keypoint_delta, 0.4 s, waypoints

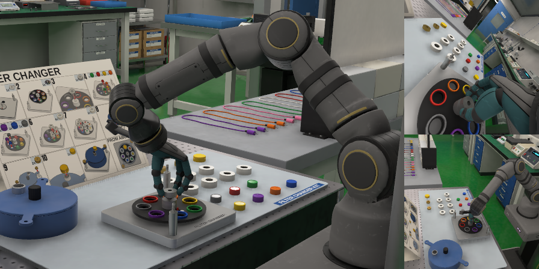R -47 456 1275, 0 100 1, 83 0 56, 24, tips 12 21 105, 20 57 105, 4 57 106. Base. Camera 537, 1 26 97, 100 -4 0

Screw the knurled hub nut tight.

R499500499541501468462501533t500494500i500506500m501507500 B500500500
